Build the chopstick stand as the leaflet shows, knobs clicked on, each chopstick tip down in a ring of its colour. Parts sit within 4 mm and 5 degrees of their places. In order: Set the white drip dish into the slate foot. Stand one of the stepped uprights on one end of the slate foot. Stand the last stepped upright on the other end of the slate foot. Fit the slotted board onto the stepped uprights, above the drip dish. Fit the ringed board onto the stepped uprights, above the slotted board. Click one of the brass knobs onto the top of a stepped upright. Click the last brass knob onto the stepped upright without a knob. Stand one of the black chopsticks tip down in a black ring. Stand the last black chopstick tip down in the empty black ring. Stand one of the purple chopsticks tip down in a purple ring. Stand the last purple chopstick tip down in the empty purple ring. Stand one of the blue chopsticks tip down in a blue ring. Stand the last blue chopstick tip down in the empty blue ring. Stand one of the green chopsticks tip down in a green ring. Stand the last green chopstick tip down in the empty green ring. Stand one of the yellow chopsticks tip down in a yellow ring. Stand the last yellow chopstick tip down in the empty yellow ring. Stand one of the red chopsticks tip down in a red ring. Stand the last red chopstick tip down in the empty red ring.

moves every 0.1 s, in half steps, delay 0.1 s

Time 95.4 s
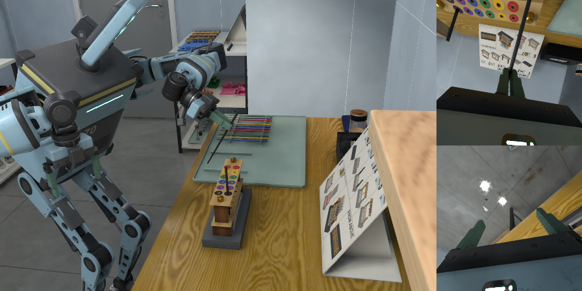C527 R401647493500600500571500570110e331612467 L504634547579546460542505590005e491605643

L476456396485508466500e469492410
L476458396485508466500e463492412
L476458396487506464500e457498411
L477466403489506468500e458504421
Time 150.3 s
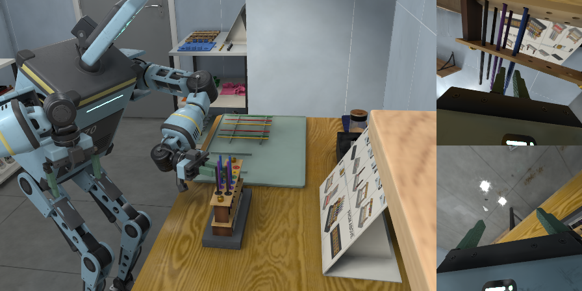C527 R401647493500600500571500570110e331612467 L497659522585499448552500585017e481624613

L471494544502498506500e512486518
L477490567507496515500e524480540
L502490586512494524500e537476572
L528496596512494531500e542472594
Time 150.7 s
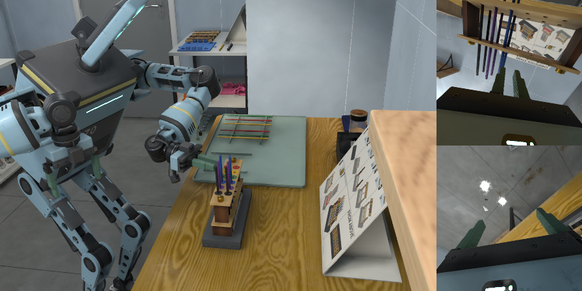C527 R401647493500600500571500570110e331612467 L491658533586508449551501586017e483621617

L541506600512494534500e539474607
L541518603513494536500e533482615
L540522601513492536500e523484612
L538528602515492534500e516490616
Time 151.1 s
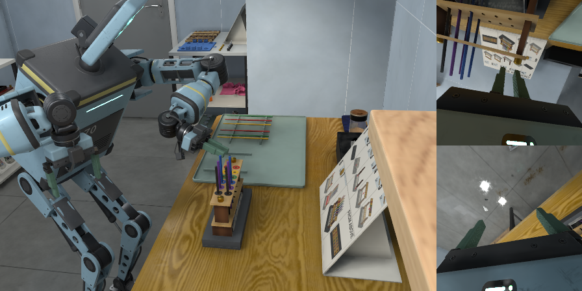C527 R401647493500600500571500570110e331612467 L500660555583533455546505589017e491616639

L537530601515494534500e507492617
L538528602512494534500e497490618
L534528601512492534500e490490613
L534528601513492533500e482494606
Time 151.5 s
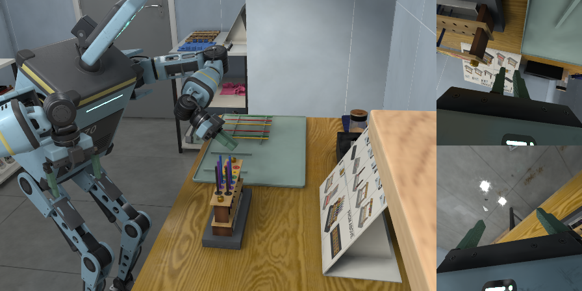C527 R401647493500600500571500570110e331612467 L508666577573557464540507591017e493614665

L531528600513494533500e476498604
Re498494501 L531526603512494534500e469496599
L530528604513494533500e464500590
L528526603512494531497e463506578
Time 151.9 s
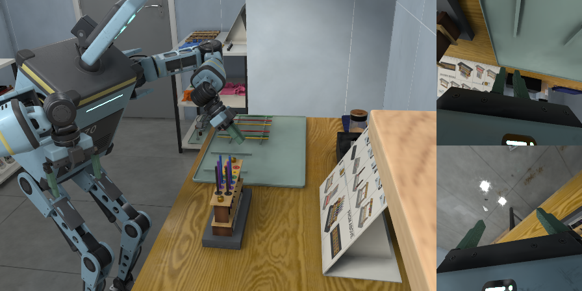C527 R401647493500600500571500570110e331611467 L515672600558577474534507594017e487613687

L527524601511494530497e460506575
L526526602511494530500
L525526605511494530500
L526526602511494530500
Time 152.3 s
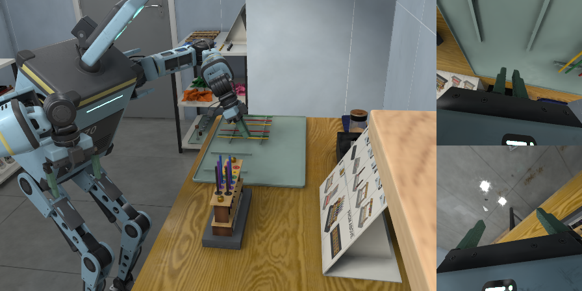C527 R401647493500600500571500570110e331611467 L521678622540590483528505596014e479614704

L524530601512496528500
L524532601511496527500
L524536601511494527500e485506520
L522538598511494527500e493502511
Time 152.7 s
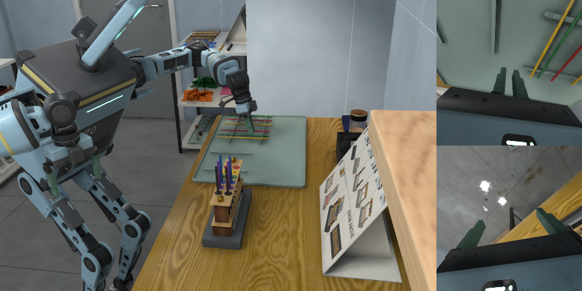C527 R401647493500600500571500570110e331611467 L526683642524597491524503597014e473618712

L520538589510496525500
L517538579509496521500
L515530557507496515500
L510520538506498511500
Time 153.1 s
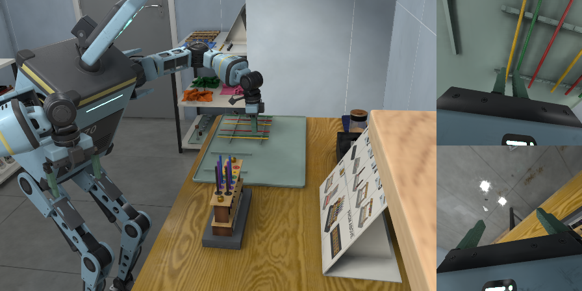C527 R401647493500600500571500570110e331611467 L530692663504600499520500598014e472619714

L505510519
hold
hold
hold
L501510502
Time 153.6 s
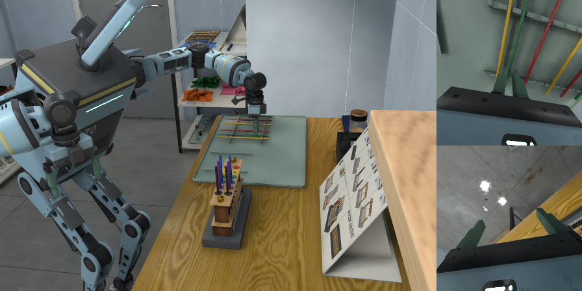C527 R401647493500600500571500570110e331611467 L531694667501600501519499598014e472620713

L501520502
L500528500
L500526500
L500520500
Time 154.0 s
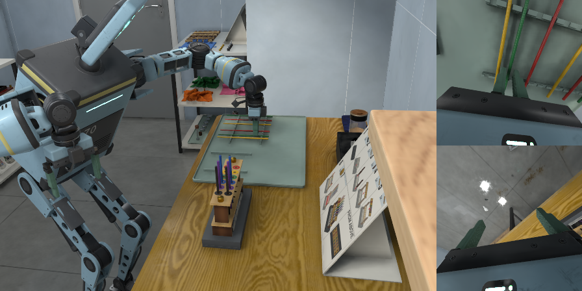C527 R401647493500600500571500570110e331611467 L531698667501600501519498598014e473620712

L502512499
L502506499
L500502500
hold
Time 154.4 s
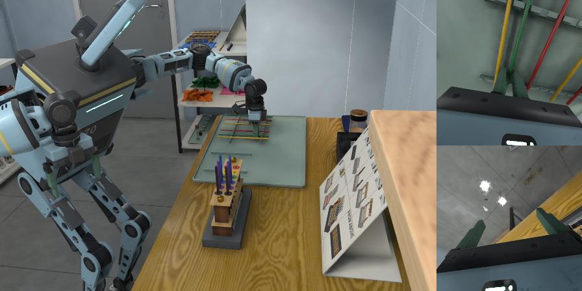C527 R401647493500600500571500570110e331611467 L532701667501600501519498598014e473621712

hold
L500500500500498500485
hold
hold
hold
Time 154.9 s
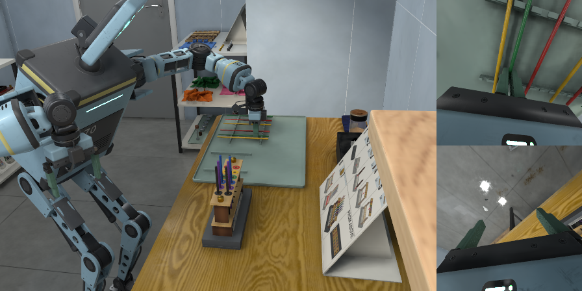C527 R401647493500600500571500570110e331611467 L532701667501600501518499598006e473621712

L500492500
L500476500
L498456491499502498500
L493438475498502494500
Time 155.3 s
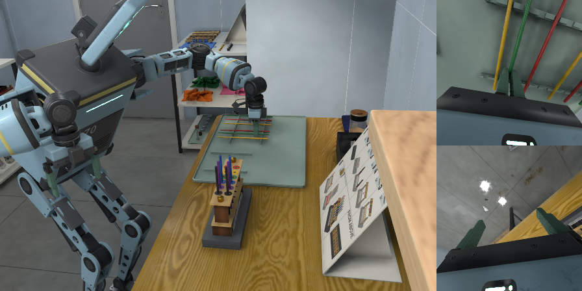C527 R401647493500600500571500570110e331611467 L532698667501600501519499598005e473621712

L491430453494502487500
L488434430491504479500e495484507
L485442414490506475500e500484500
L485446407490506472500e504486492
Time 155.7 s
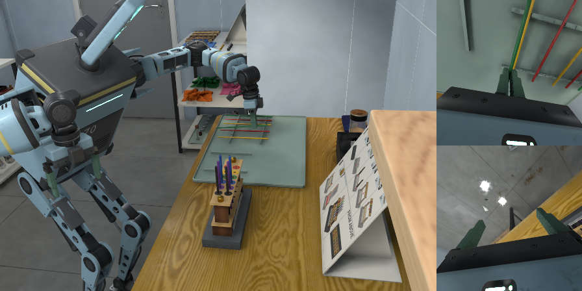C527 R401647493500600500571500570110e331611467 L530685657511599497520501598005e471618714

L485448407489506470500e507486487
L486446406489506470500
L485446404488506472500
L485446404488506472500
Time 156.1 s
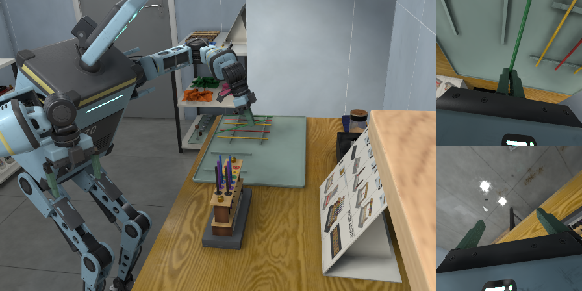C527 R401647493500600500571500570110e331611467 L526672634534593487526503596005e473615712

L485448407488506472500
L485446407489506470500e528474455
L485444407489506470500e528468449
L485444407489506470500
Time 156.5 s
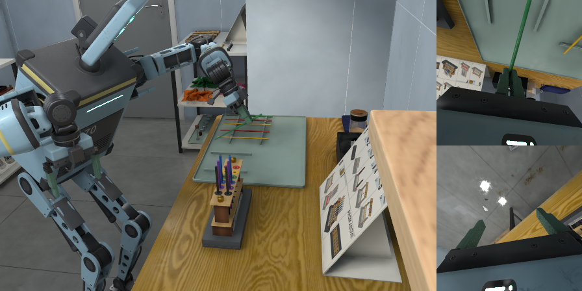C527 R401647493500600500571500570110e331611467 L523660613553582478532506595005e479611703

L483446406488506472500
L483446406488506472500
L482444407489506470500
L482442407489504470500e522470418
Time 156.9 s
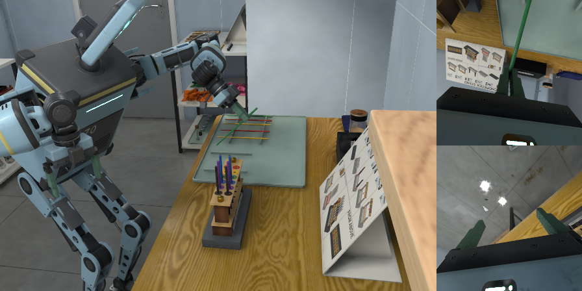C527 R401647493500600500571500570110e331611467 L520649595566569469536507593005e485605690

L482442404489504470500e518466417
L483442406489506470500e513474413
L482442407489506470500e508478414
L482442407489506470500e504482412
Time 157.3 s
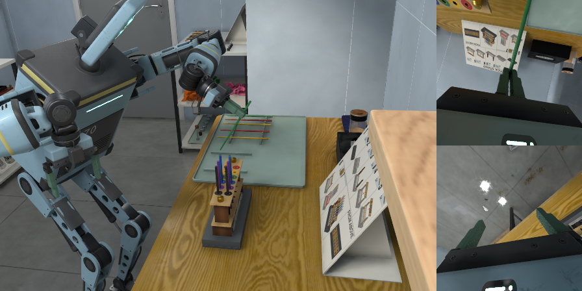C527 R401647493500600500571500570110e331611467 L515635572578548461542505591005e489599671

L479446404489506470500e499484409
L478452402486506470500e495490407
L479460399487506467500e491496405
L477470398487506467500e485502402
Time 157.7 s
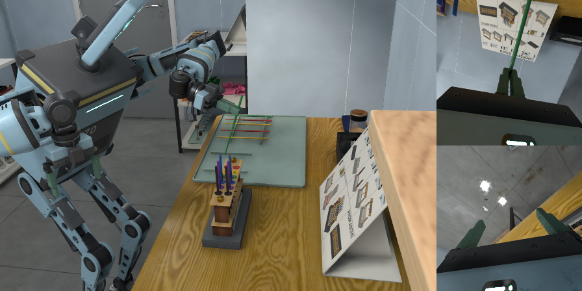C527 R401647493500600500571500570110e331611467 L511625554584529455546504589005e489596652

L478484402488506469500e482512404
L480496414489506473500e481518415
L484508436492504481500e484520436
L490514465496502488500
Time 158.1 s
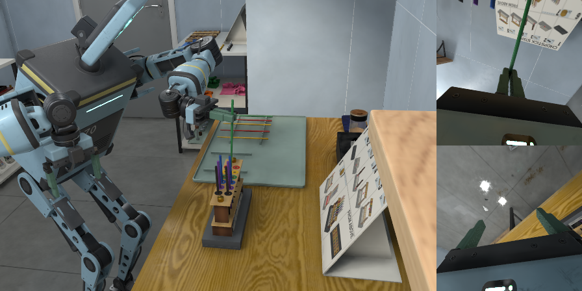C527 R401647493500600500571500570110e331611467 L506621531586503449551501586005e486598631

L496514485498502494500
hold
hold
hold
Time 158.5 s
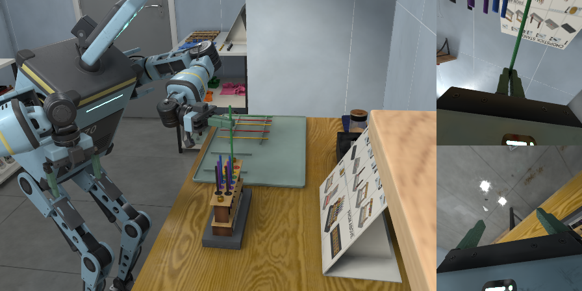C527 R401647493500600500571500570110e331611467 L505623528586499448552500586005e484600626

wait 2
L502504499
L503508500
L502510499
L500510500
L500516500
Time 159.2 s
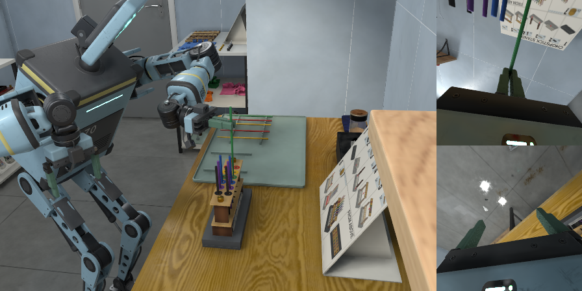C527 R401647493500600500571500570110e331611467 L505625528586499448552500586005e485601626

L500524500
L502538499e501518492
L503550500e500520490
L501552502
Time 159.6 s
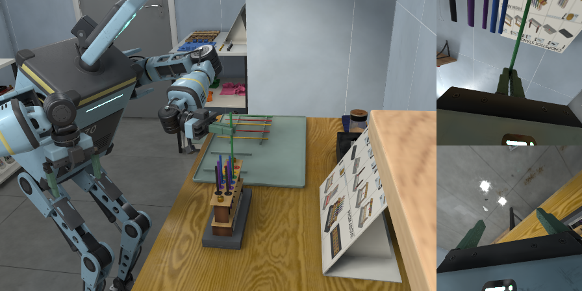C527 R401647493500600500571500570110e331611467 L505630528586499448552500586005e485604625

L500554500503500500500
L500548500
L500546500e498528488
L500550500e497528487
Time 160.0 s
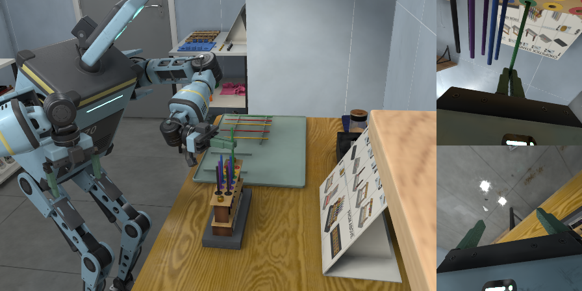C527 R401647493500600500571500570110e331611467 L506640528585500448552499585005e485611623

L500556500e496530485
L501556502
L501548502
L500540500
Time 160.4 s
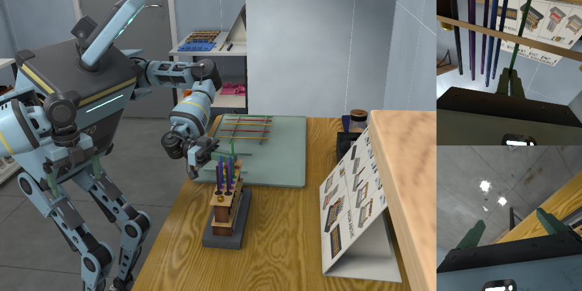C527 R401647493500600500571500570110e331611467 L505653528585500448552499585005e485617621

L500528500
L500514500
hold
hold
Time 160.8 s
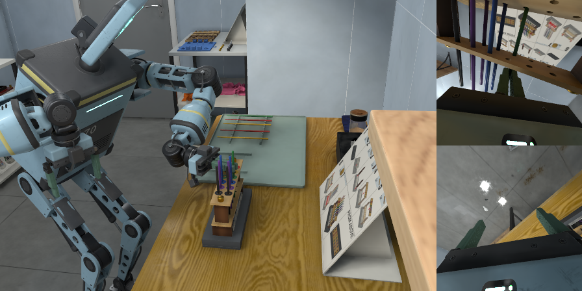C527 R401647493500600500571500570110e331611467 L505659528585500448552499585005e485622620

hold
hold
hold
L501500502500498500512
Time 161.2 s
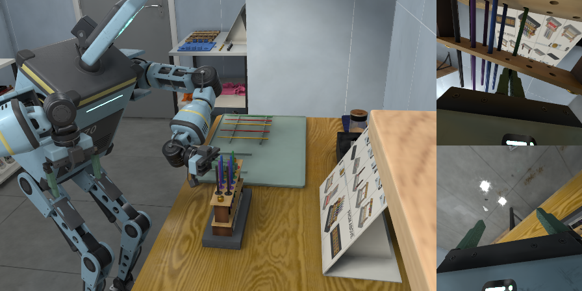C527 R401647493500600500571500570110e331611467 L505659528585500448552499585005e485622620

hold
L500500500500500500500
hold
hold
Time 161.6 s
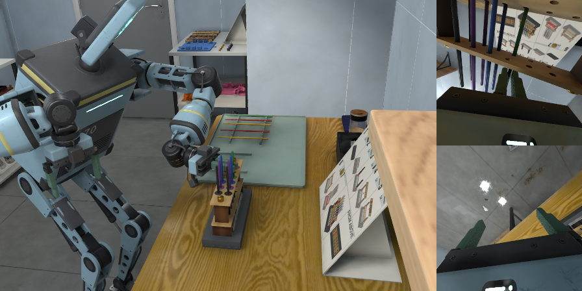C527 R401647493500600500571500570110e331611467 L505659528586500448552500586016e485622620

hold
L498500501
L486500508e500494500
L473500521e501490502
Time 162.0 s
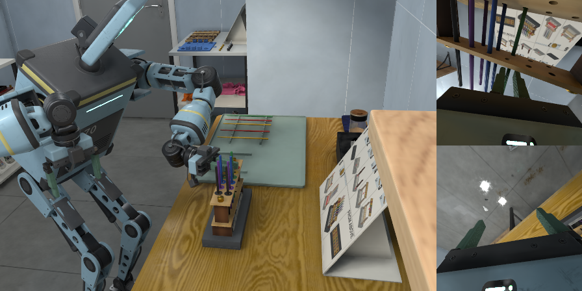C527 R401647493500600500571500570110e331611467 L505659528586500448552499586017e485622620

L472496548503498507500
L483490575505496516500
L508488593509496524500e531468583
L528494603511494530500e532462607
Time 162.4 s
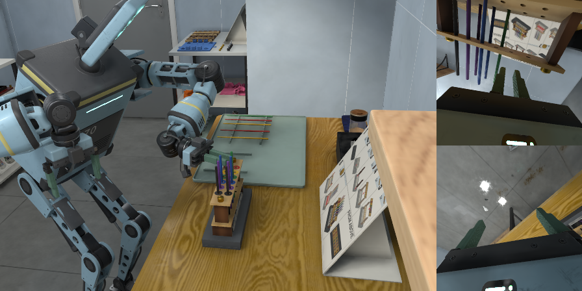C527 R401647493500600500571500570110e331611467 L500658540586508450550501586017e487619626

L539504607512494531500e525468618
L542514607513494533500e516472620
L541522606513494533500e509480623
L539526607512492534500e501488622
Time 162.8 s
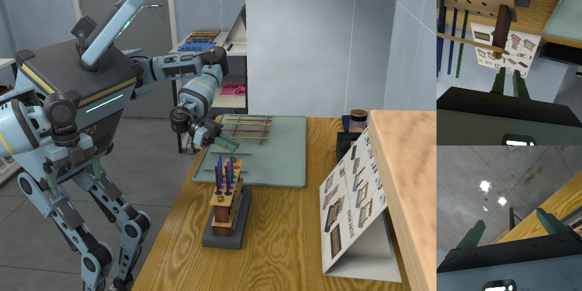C527 R401647493500600500571500570110e331611467 L508659560584529454547504588017e493612650

Re498492501 L538524605511492532500e490488618
L538530608513494533500e480488619
L536530607513494533500e473496614
L538526605512494531500e467500606
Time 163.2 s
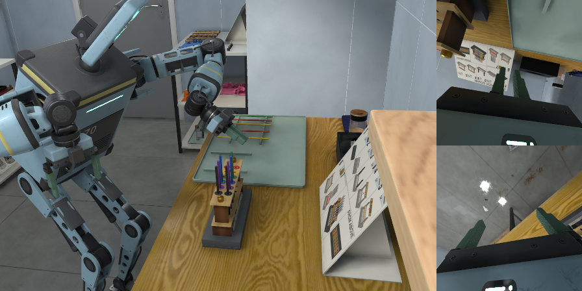C527 R401647493500600500571500570110e331611467 L516665584576553462541506591017e490609676

Re502502499 L537526604512494531500e462498597
L534530606512494531500e459504589
L531528606512494531500e458510579
L529524607511494530500e458518572
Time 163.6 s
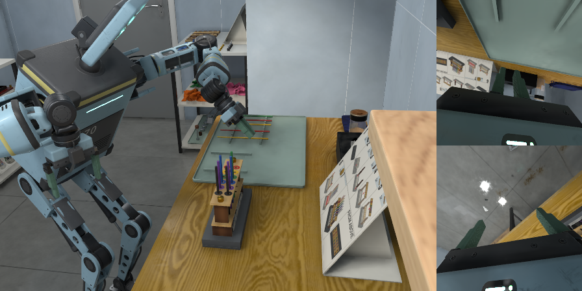C527 R401647493500600500571500570110e331612467 L525671610561574473535506594017e482610697

L526524607508494527500e459528564
L523528609510496525500e458530559
L522526611510496522500e459522548
L519524610509496521500e461518544
